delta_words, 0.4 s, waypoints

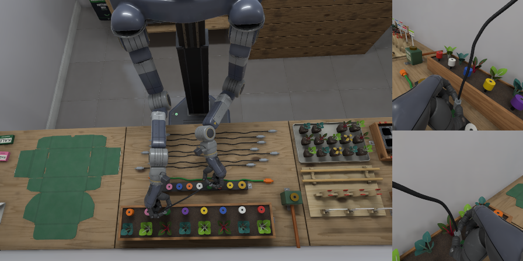R -177 999 44, 45 70 -56, -78 1 -62, 3, tips 18 33 107, 19 58 108, 6 45 65, -10 43 57, -22 42 52. L 5 1070 160, -36 67 -65, -85 5 52, 3, tips 18 -34 107, 18 -59 108, 6 -45 62, -10 -43 56, -22 -42 51. Base. Camera 1143, -5 93 37, 100 5 0

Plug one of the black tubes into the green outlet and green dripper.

R down 8 away 4 tipnear 1 tipleft 3 close 3t500504498i501496498m500500500r500500500l501500499 L left 2 down 10 tipaway 2 tipright 2 close 3t500495497i501505497m500501501r500500500l501501501
